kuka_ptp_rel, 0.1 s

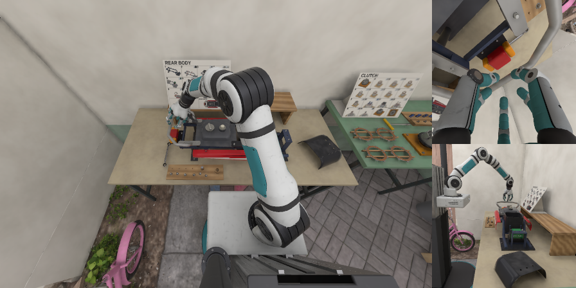R joints -30 38 88 38 44 -85, 581 426 271, 1 50 -87, 0 87 50, 48, tips 0 -27 147, 32 -10 150, 21 28 150, -20 27 150, -32 -10 150. Torso joints 713. Base. Head 0 57. Camera 13 189 906, 54 0 -84, 0 -100 0

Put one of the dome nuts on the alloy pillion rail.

PTP_REL {A1 -0.12, A2 -0.11, A3 0.04, A4 -0.43, A5 0.04, A6 0.47}
GRIP(35.6)
SET_thumb({thumb_x 0.0, thumb_y 1.3, thumb_z -0.6})
SET_index({index_x -2.1, index_y 0.2, index_z -0.6})
SET_middle({middle_x -1.6, middle_y -1.8, middle_z -0.6})
SET_ring({ring_x 1.1, ring_y -1.8, ring_z -0.6})
SET_little({little_x 2.1, little_y 1.1, little_z -0.6})
